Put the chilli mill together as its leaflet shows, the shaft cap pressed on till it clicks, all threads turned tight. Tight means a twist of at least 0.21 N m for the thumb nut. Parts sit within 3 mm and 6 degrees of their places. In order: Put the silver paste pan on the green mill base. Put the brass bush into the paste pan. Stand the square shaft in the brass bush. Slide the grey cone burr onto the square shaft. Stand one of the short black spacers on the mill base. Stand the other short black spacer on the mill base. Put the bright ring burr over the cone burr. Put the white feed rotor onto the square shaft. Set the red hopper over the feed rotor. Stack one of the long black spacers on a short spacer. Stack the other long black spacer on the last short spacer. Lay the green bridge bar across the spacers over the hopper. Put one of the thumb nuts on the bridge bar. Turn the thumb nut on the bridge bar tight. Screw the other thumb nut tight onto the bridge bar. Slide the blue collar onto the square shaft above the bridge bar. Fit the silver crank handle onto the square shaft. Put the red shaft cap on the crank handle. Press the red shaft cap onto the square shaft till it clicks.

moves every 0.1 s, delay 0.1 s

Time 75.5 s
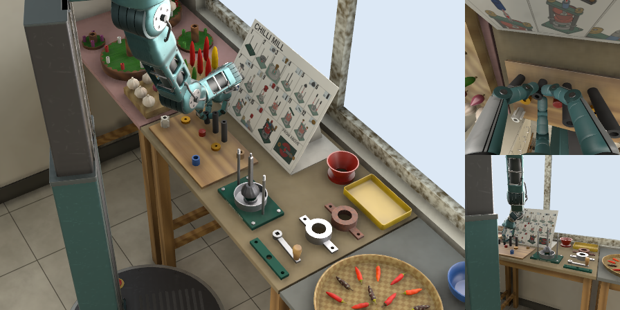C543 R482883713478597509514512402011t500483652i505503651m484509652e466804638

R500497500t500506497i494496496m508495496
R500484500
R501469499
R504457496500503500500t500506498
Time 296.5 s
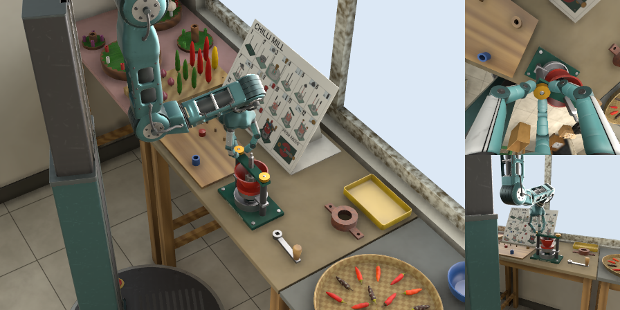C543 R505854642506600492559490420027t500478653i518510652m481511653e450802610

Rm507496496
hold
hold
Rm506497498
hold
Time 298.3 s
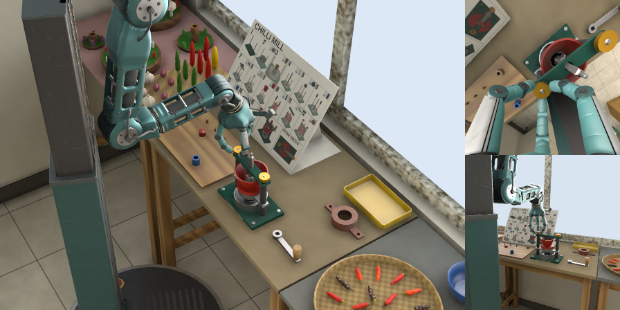C543 R504855642505600492447496415029t500476652i519511652m481511652e432799601

R501500501498449504500
R501500500497449504500i499499499
R501500500497449504500t500505500i501500500m503498500
R501500500498449504500
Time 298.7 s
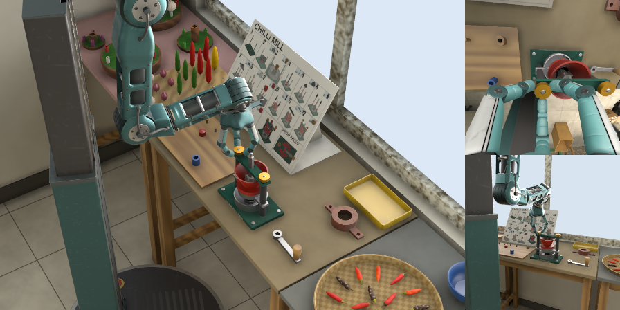C543 R504855642505600492518491402031t500476652i520512652m480512652e440801607

hold
R500500500500511500500t500502499i497498499m502499499
R500500499501540497500t500505497i493496497m506496497
R500499499503550496500t500507496i490494496m509495495
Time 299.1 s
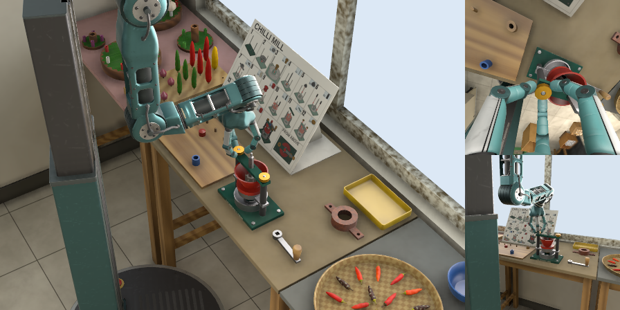C543 R504855642505600492535491407027t500479653i520511652m481511652e446801609

R499499499503551496500t500507497i490494496m510494495
R499499500503551496500i491495496
R499499500502551495500t500504498i496498498m504498498
R499499500502549495500t500500499i501500500m499500500
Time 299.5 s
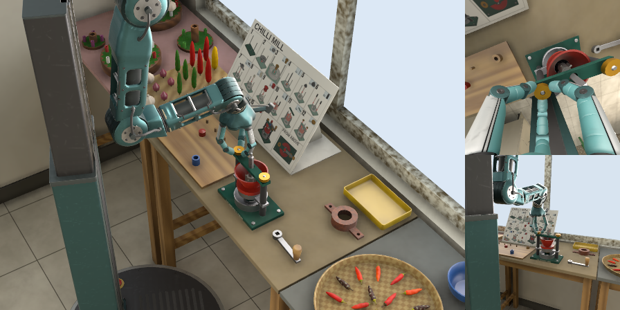C543 R504855642504600492463494407024t500480652i518511652m483510651e436800604

R499499500502533496500t500499500i501501500m499501500
R500499500501498499500t500499500i502501500m498501500
R500500499498468502500t500499500
R500500500497453503500
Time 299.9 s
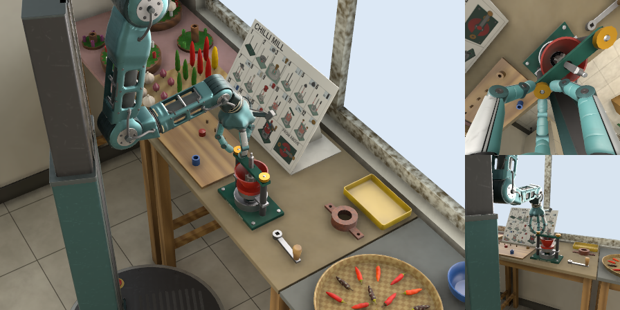C543 R504855642505600492442497419028t500477652i520512652m481511651e432799600

R500500501498450504500i499500500
R501500500498449504500
R501500500497449504500t500502500i499499501m501500501
R501500500497449504500t500504501i497498501m502499501
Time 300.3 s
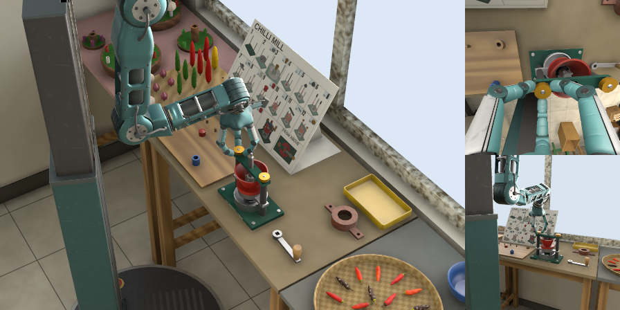C543 R504855642506600492511492401029t500477652i521512652m481511651e439801606

R500500500498459504500i501501500
R500500500500494501500t500500499i498499499m501500500
R500500500501530498500t500503497i494497497m505497497
R500500499502548497500t500504497i492496497m507496496
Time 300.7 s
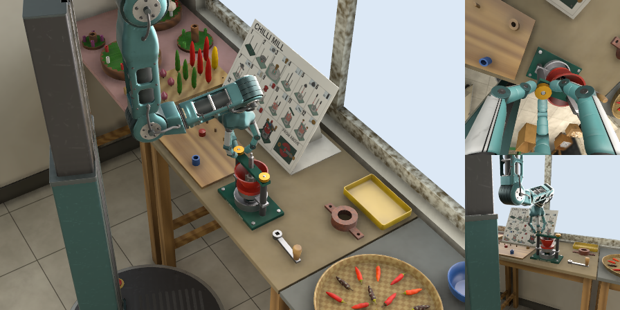C543 R504855642505600492533491406026t500479652i519511652m482511652e444801608

R499500499503551496500t500504498i495497498m505497497
R499499499503551496500t500504499i494497498m505497498
R499499499503551496500t500503499i496497498m504498498
R499500499502549495500t500501500i499499500m501499500
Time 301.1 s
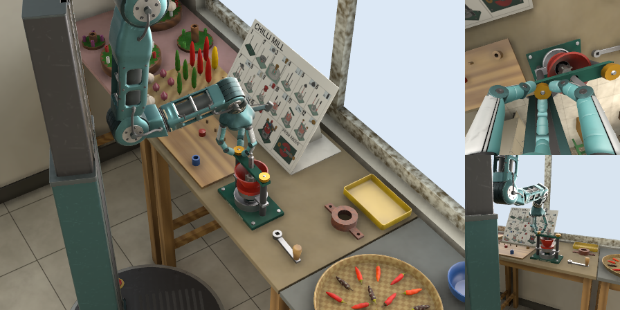C543 R504855642504600492470494405025t500479652i518511652m483510651e436800605

R499499500502544495500t500500499i501500500m499500500
R499499500501513498500t500499500i501501500m499501500
R500500500499478501500
R500501500497457503500
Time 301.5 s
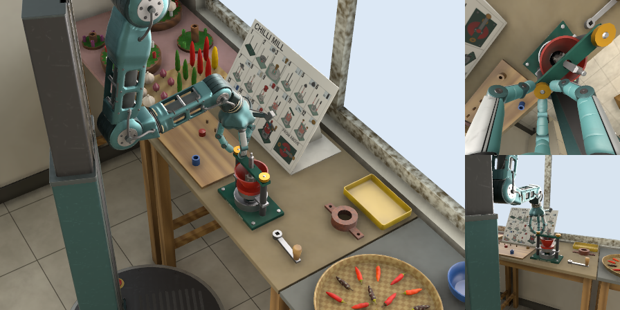C543 R504855642505600492437497422028t500477652i520511652m482511651e432799600

R500500500497451504500
R501500500498449504500
R501500500498449504500i501501500m499501501
R501500500498449504500i499500500
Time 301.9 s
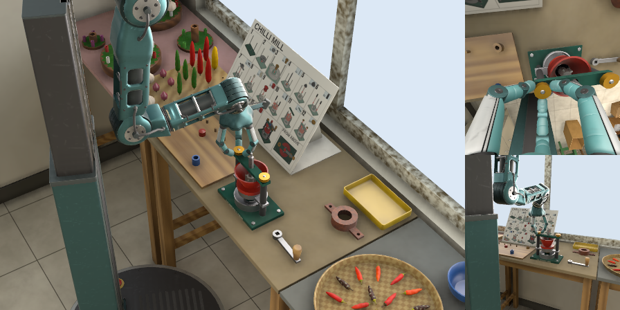C543 R504855642506600492513492401029t500477652i520512652m481511652e441801607

R501500500497450504500t500503499i495497498m503498499
R501500500498464503500t500506498i491495497m508495497
R500500501499483502500t500508497i490494495m511494495
hold
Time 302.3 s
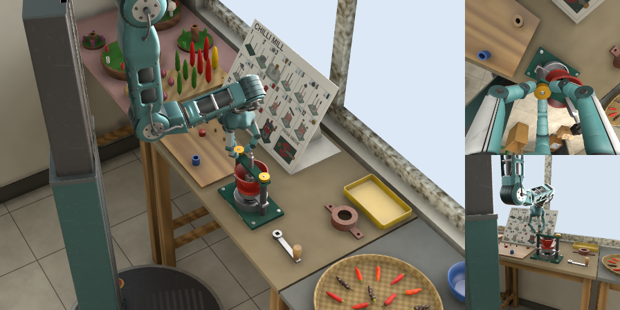C543 R504855642506600493560491420025t500479651i518510651m482510652e449802610

Ri491495496
R499499500500502500500
R499499500500516499500m509495496
R500500500501535498500
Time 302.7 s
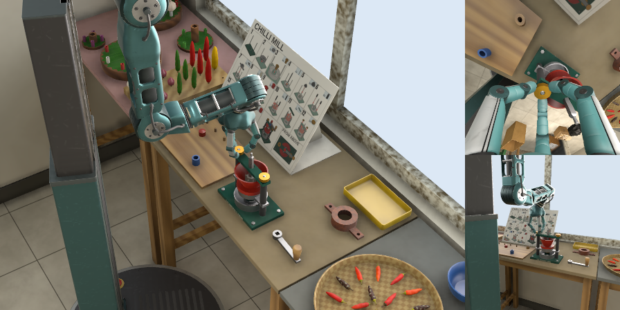C543 R504855642505600492553491416024t500480651i518510651m482510652e448802610

R500499500502547496500
R499499500503551495500
R500499500503551495500
R500499500503551496500i492495496m507496496
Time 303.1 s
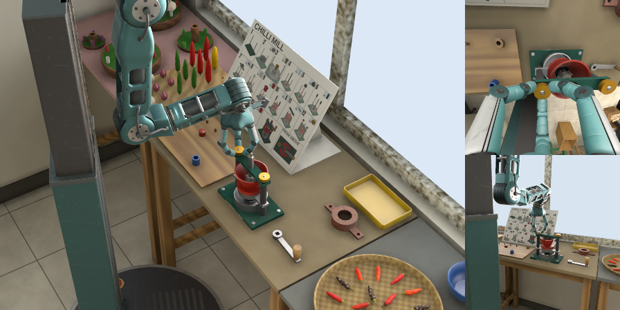C543 R504855642505600492494492400024t500479651i518510652m483510651e440801607

R500499500502549496500t500503499i497498499m503498499
R500499500502547495500t500500499i501500500m499500500
R500499500502526496500t500499500i501501500
R500499500500491500500t500499500i502501500m499501500
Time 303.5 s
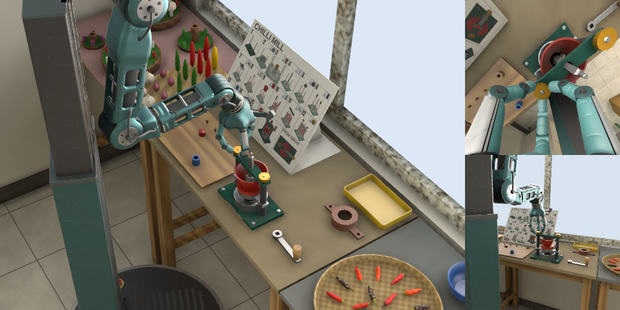C543 R504855642505600492433497426026t500478652i518511652m482511652e433799601

R500500500498464503500
R501501500498452504500
R501501501498450504500
R500500501497449504500t500501499
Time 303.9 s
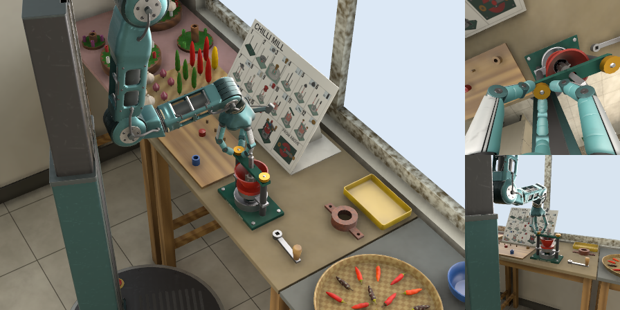C543 R504855642505600492478494403029t500477652i520511652m481511652e435800604

R500499500497449504500t500499501i497499501m499501501
R501499499498449505500
R501500500498464504500t500501500i498499499m502499499
R500500500500502500500t500505498i495497497m506496497
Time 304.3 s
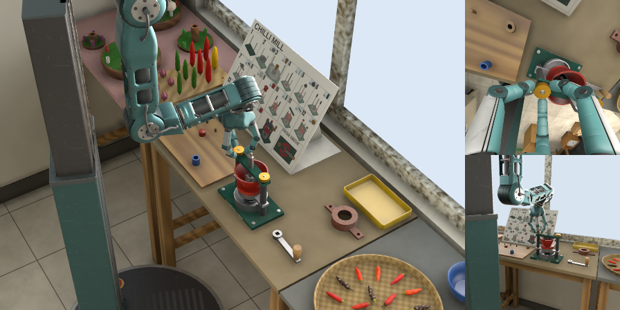C543 R504855641505600493548491413030t500476653i519511653m480512652e446801609

R499500500501535497500t500509497i491495496m511494496
R499500499503550496500t500507498i493496497m508495497
R499500499503552496500i492496497m508495497
R499500500503552496500t500507497i491495495m509495496
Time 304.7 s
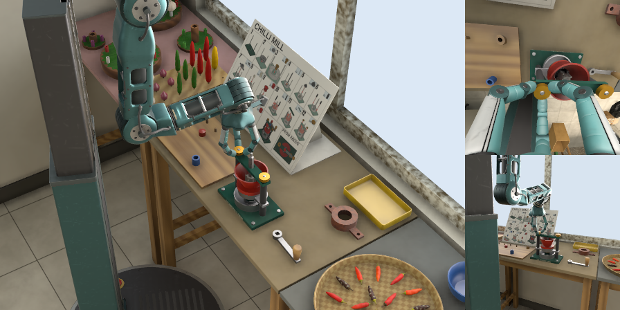C543 R504855642505600492503492400024t500479652i517510652m482510651e441801607

R499500500503551496500t500504498i494497497m505497498
R499500500503549496500t500501500i499499500m501500500
R499499500502538496500t500499500i501500500m499501500
R499499500500506498500t500499500i502501500m498501500
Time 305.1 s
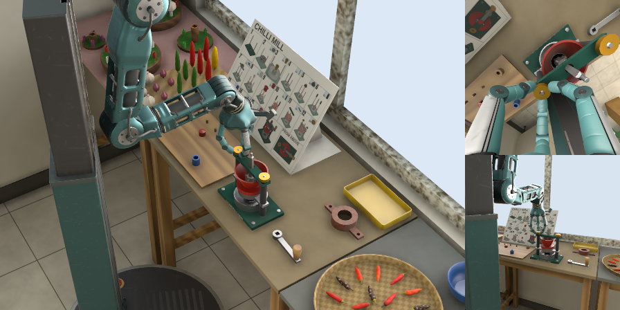C543 R504855642504600492437496422026t500478652i518510652m482510652e433799602

R500500500498473501500t500499500
R501500500498456503500
R501500501498450504500t500500499
R501500501498449504500
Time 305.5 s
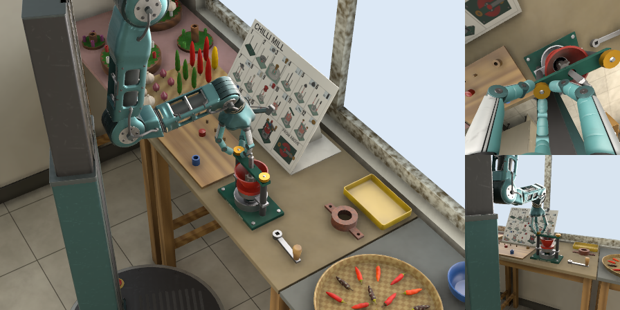C543 R504855641505600492470494405029t500476653i519511652m480511652e434800603

R501500500498449504500t500502500i500500501m500500501
R501500500497449504500t500504501i501501501m502499501
R500500500497454504500m503498501
R500500500499486502500t500501499i498499499m501499499
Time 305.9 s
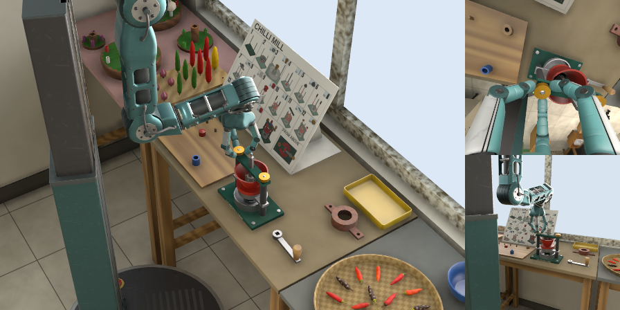C543 R504855642506600492549490413028t500479653i520512653m481511653e447801609

R501500500501525499500t500503498i494496497m505497497
R500500499502546496500t500506497i490494496m509495495
R499500499503551495500t500505498i493496497m508496497
R500499500503551495500
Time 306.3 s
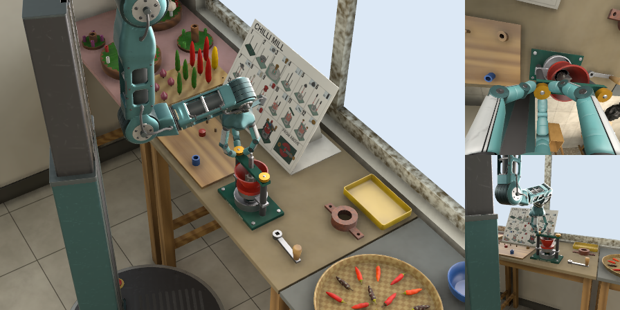C543 R504855642505600492510491401025t500479652i517510651m482510652e442801608

R500499500503551496500i495497498m505497498
R500500500502549496500t500502499i498499499m502499499
R500499500502546496500t500499500i501500500m499500500
R500499500501519497500i501501500
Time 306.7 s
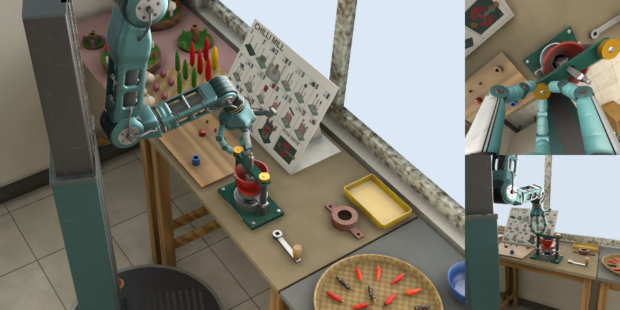C543 R504855642504600492441496419026t500478652i518510652m482511652e433800602

R500500500500484500500t500499500i502501500m499501500
R500501499498460503500t500499500
R500500500498451504500
R501500501498449504500
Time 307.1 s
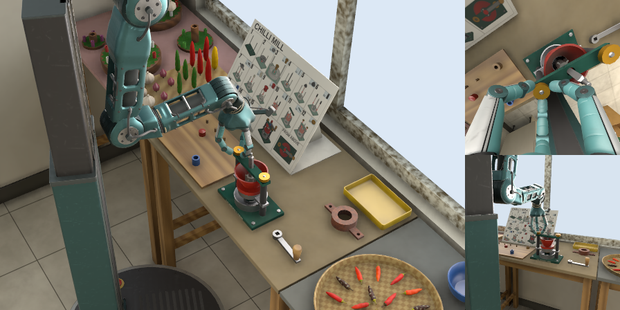C543 R504855641505600492463494407029t500476652i520511652m480511652e433800603

R501500501497449504500
R501500500497449504500t500505500i497498501m503498501
R501500500497449505500
R500500500498461504500
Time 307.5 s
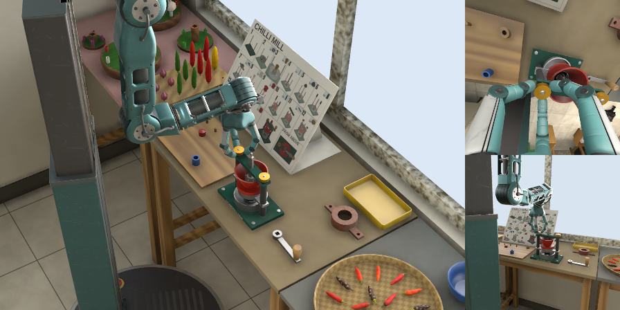C543 R504855642506600492536491407027t500478652i519511652m481511653e443801608

R500500500499480502500t500502499i497498498m503498498
Rt500505497i493496496m508496495
Rt500506497i491495495m509495495
Rt500505498i494497497m507496497
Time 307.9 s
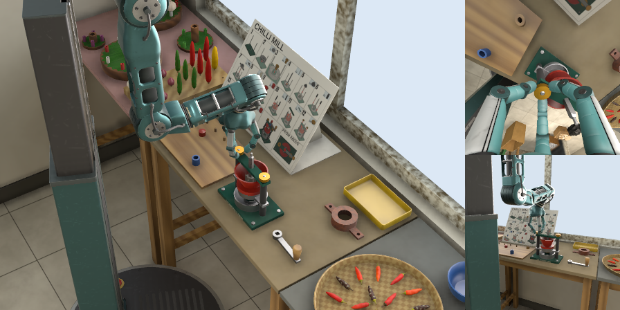C543 R504855642505600492560491421025t500479652i518510652m482510652e449802610

hold
R500499499500504500500t500506497i493496496m508495496
R500499499501521499500i492496496
R499500499502539497500
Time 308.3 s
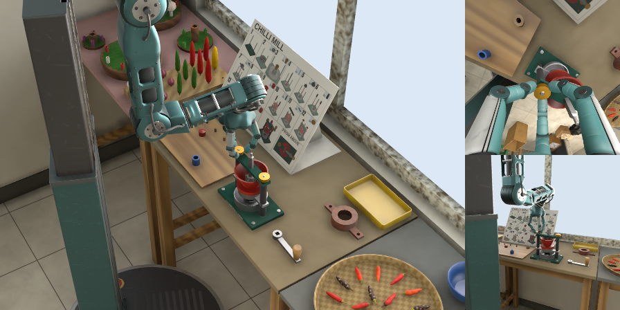C543 R504855642505600492555491417024t500480652i518510652m482510652e449802610

R499499499502548496500t500507497i491495496m510494495
R499499500502551496500
R499499500503551495500
R499499500503551495500t500505498i493496497m507496497
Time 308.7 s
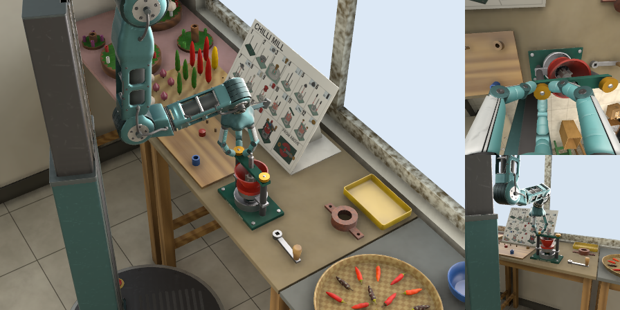C543 R504855642504600491489492401024t500480652i518510652m483510652e440801607

R499499500503549495500t500502499i498499499m502499499
R499499500503545495500t500499500i501500500m499500500
R499499500501518497500t500499500i501501500m499501500
R500499501499483501500t500498500i502501500m498501500
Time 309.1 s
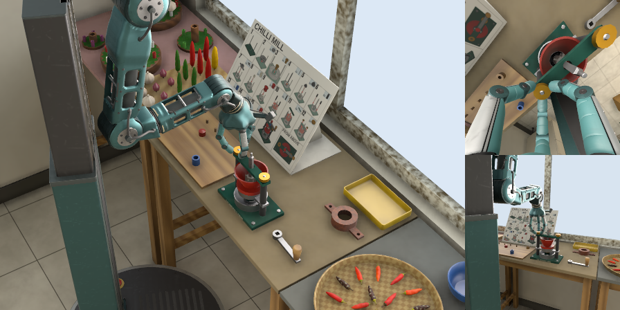C543 R504855642505600492431498428027t500478652i519511652m482510652e432799600

R500500500498460503500
R501500500498451504500
R501500501497449504500
R501500501497449504500
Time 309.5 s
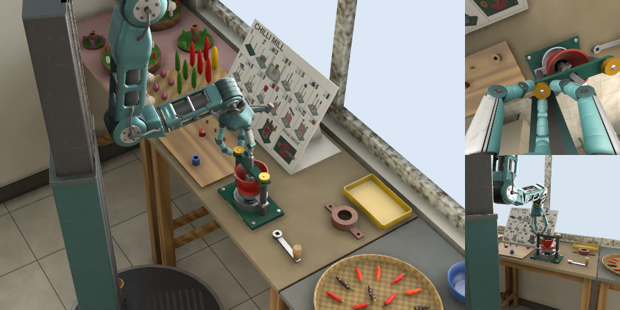C543 R504855642505600492481493402030t500476652i520512652m480511652e435800604

R500500500498449504500t500504500i496498500m503498500
R501500500498449504500
R501500500499471503500t500504500
R500500500500511500500t500501499i498499498m502499499
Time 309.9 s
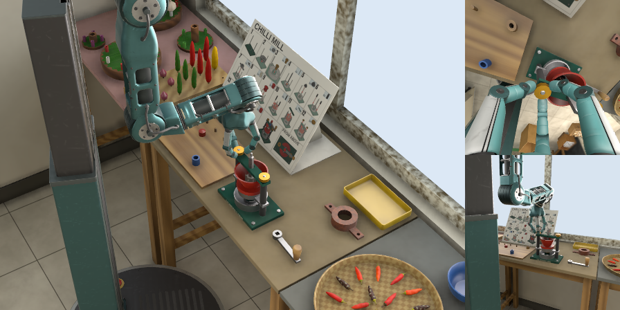C543 R504855642506600493550491414026t500479652i519511653m481511652e446801609

R500500499501540497500t500504497i494496496m507496496
R500500499502550496500
R500499500503551496500t500505498
R500499500503551495500t500506498i493496497m507496497
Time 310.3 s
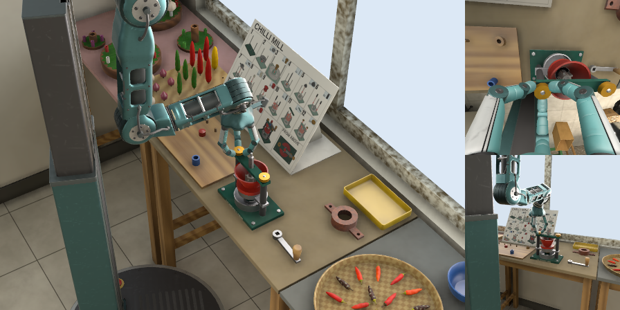C543 R504855642504600492498492400025t500478651i518510651m483510651e441801607

R500499500503550495500t500503499i496498499m503498499
R500499500503548495500t500500499i499500500m500500501
R500499500502532496500t500499500i501500500m499501500
R500499500500498499500t500499500
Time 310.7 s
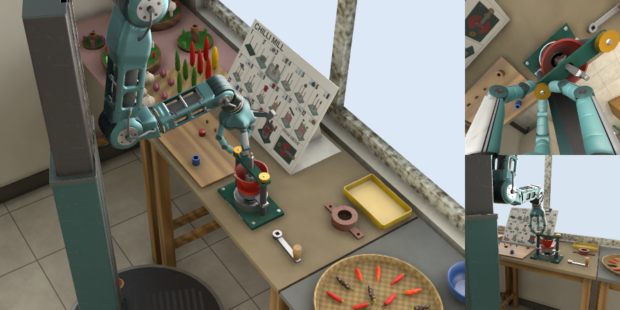C543 R504855642505600492435497424026t500478652i518511652m482511652e433799601

R500500499498468503500
R500501500497454504500
R500501501498450504500
R500500501498449504500
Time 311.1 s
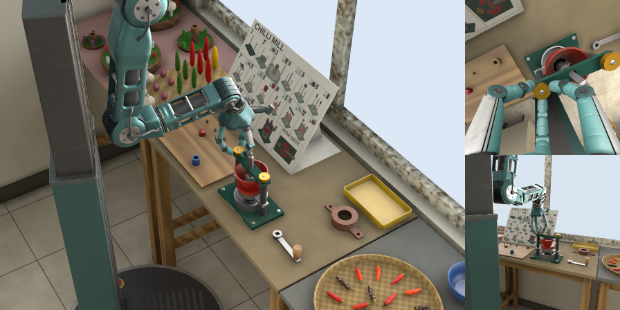C543 R504855642505600492473493404028t500477652i519511652m481511651e434800604

R501499500498449504500t500502500i501500500m501500501
R501500500497448504500t500504500m502499501
R501500500497453504500t500504501
R500500501498472503500t500499500i499499500m501499500
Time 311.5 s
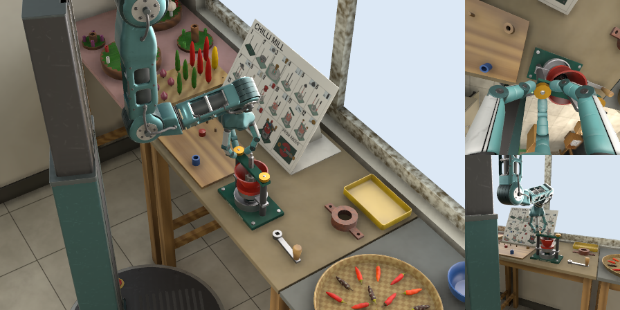C543 R504855642506600492546491412027t500479652i520512652m481511652e445801609

R500500500499490502500t500502498i494497498m505497497
Rt500505497i491495496m509495495
Rt500503499i495497498m505497498
R500500500500505499500t500504498i494496497m506497497
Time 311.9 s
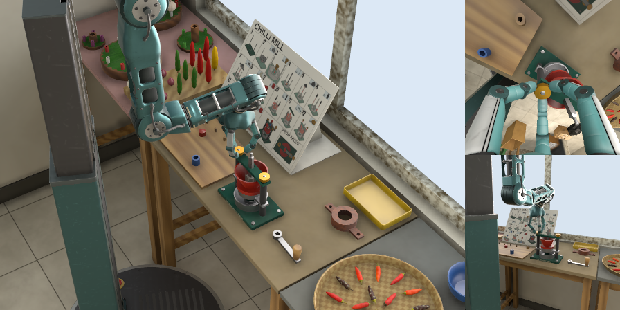C543 R504855642505600492560491421025t500479651i519511652m482510652e450802610

R500500500501523498500t500503499
R500499500502541497500
R500499500503549496500
R499500500503551495500t500504498
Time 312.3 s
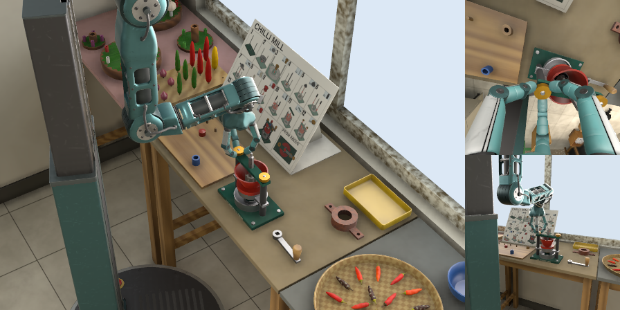C543 R504855642504600492524491403025t500479651i519511651m482510652e445801609

R499500500503551495500t500505498i492496497m508496497
R499499500503550496500t500504499i494497498m506497498
R500499500503547496500t500501500i498499500m501499500
R501500501502543496500t500500499i501501500m498501500
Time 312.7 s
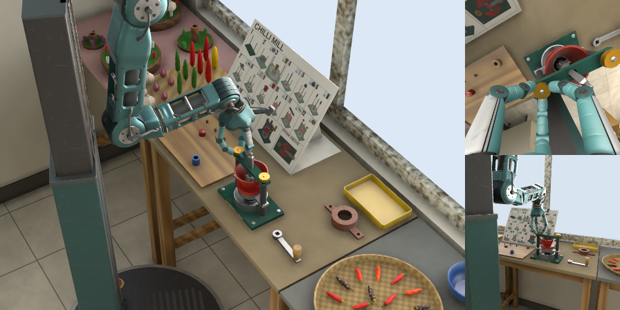C543 R504855641504600492453495412025t500478652i518510651m483510652e434800603

R501500501501515498500t500500499i502501500m498501500
R500500500499480501500
R500500499498459503500
R500500500497451504500
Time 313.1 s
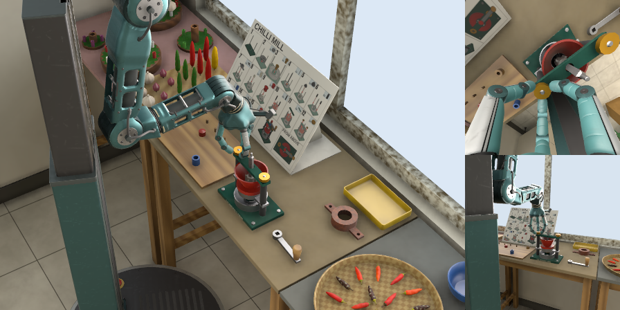C543 R504855642505600492449496414028t500478651i520511652m481511652e432799601

R500500501497449504500
R500500501498449504500t500498501i502501501m499500501
R501500500498449505500i501501501m501500501
R501500500497450504500t500502500i497498499m504498499
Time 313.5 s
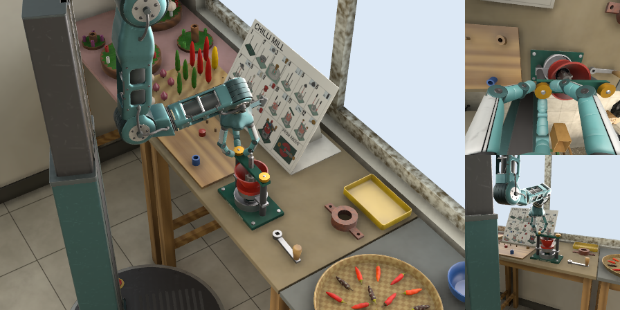C543 R504855642506600492520491402030t500477652i521512652m480511652e440801607

R501500500499475502500t500506498i491495497m509495496
R500500500501514500500t500509497i489493495m511494495
R500500500502542497500m510494495
R499499500502550496500t500504498i493496497m509495496
